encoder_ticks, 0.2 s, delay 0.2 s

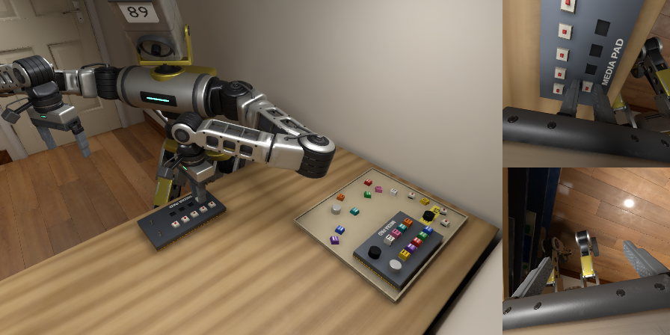R joints 102 52 -75 129 -68 104 -99, 306 -175 138, 0 0 -100, 0 -100 0, 110. L joints 79 58 -73 143 -86 99 54, 266 186 36, -2 0 -100, -51 -86 1, 21. Torso joints 271. Base. Camera 775 509 563, -76 -26 -59, -32 95 0
3206,2643,1197,3517,1271,3230,917,110,2948,2714,1217,3674,1069,3178,2657,21,271,0,0,2048

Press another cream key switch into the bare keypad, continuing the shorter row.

3205,2643,1197,3518,1271,3229,917,110,2973,2874,1290,3672,1150,3201,2514,22,271,0,0,2048
